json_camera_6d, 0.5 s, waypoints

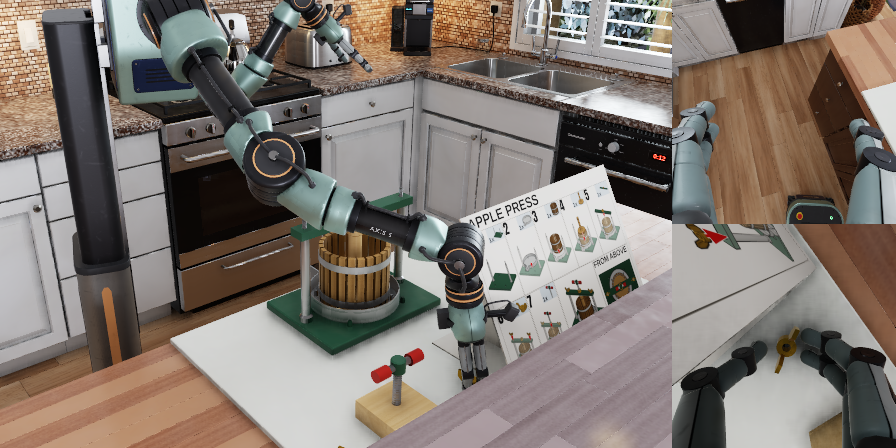R 225 252 1170, 14 90 42, 1 42 -91, 32, tips 0 -25 146, 12 24 147, -12 24 146. L 54 -434 1864, 63 56 54, 35 42 -84, 126, tips 0 75 145, 12 -74 147, -12 -74 147. Base. Camera 746, 0 -91 -42
{"right": {"position": [0.225, 0.252, 1.170], "rotation": [0.990, -0.132, -0.046, 0.013, 0.418, -0.908], "gripper": 0.032, "thumb": [0.000, -0.025, 0.146], "index": [0.012, 0.024, 0.147], "middle": [-0.012, 0.024, 0.146]}, "left": {"position": [0.054, -0.434, 1.864], "rotation": [0.697, -0.714, -0.064, 0.350, 0.417, -0.839], "gripper": 0.126, "thumb": [0.000, 0.075, 0.145], "index": [0.012, -0.074, 0.147], "middle": [-0.012, -0.074, 0.147]}, "base": [0.000, 0.000, 0.000]}

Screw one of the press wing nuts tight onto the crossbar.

{"right": {"position": [0.224, 0.253, 1.170], "rotation": [0.990, -0.134, -0.048, 0.012, 0.415, -0.910], "gripper": 0.019, "thumb": [0.000, -0.018, 0.146], "index": [0.012, 0.016, 0.147], "middle": [-0.012, 0.018, 0.147]}, "left": {"position": [0.055, -0.433, 1.864], "rotation": [0.700, -0.712, -0.060, 0.351, 0.416, -0.839], "gripper": 0.126, "thumb": [0.000, 0.075, 0.145], "index": [0.012, -0.074, 0.147], "middle": [-0.012, -0.074, 0.147]}, "base": [0.000, 0.001, 0.001]}
